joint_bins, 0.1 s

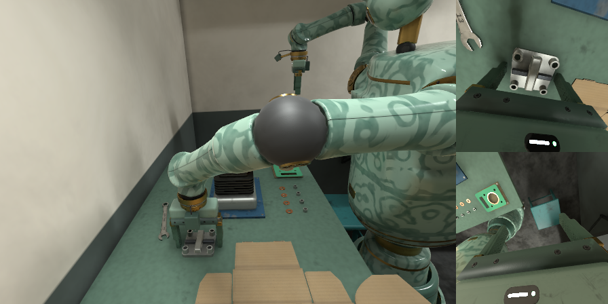R joints 31 142 -18 126 161 -86 35, 301 -412 297, 0 0 -100, 0 -100 0, 105. L joints 108 29 -127 77 -93 70 -59, 571 225 12, -1 -1 -100, -99 -15 1, 97. Torso joints 281. Base. Camera 380 678 458, 20 -90 -38, -98 -19 -6

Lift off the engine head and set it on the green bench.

128 128 128 128 128 128 128 243 130 129 128 129 128 129 128 224 128 128 128 128
